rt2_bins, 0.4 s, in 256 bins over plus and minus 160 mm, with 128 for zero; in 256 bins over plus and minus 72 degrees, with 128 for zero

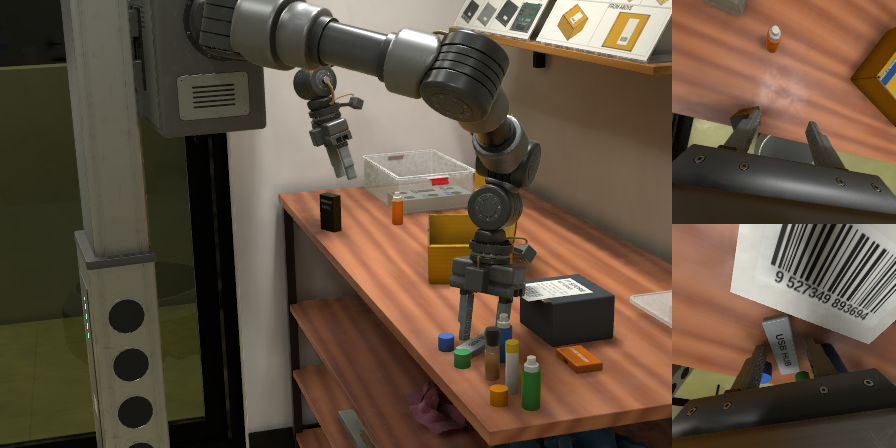R 395 -441 797, -16 -10 -98, 53 -85 0, 52. L 426 270 922, 26 -13 -96, 0 -99 13, 64. Base. Camera -313 -1810 1406, 31 91 -26, 94 -33 -3

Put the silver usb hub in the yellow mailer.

0 128 128 128 128 128 128 198 128 128 128 128 128 128 107 128 128 128
